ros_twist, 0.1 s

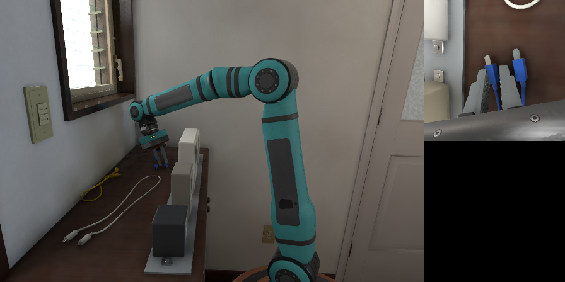R 610 61 26, -48 -4 -87, 54 77 -34, 15. Camera -121 713 390, 58 -77 -27, -79 -61 4

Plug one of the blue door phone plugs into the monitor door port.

twist: {linear: {x: 0.001, y: 0.006, z: -0.009}, angular: {x: 0.03, y: 0.09, z: 0.00}}
gripper: {position: 0.015}
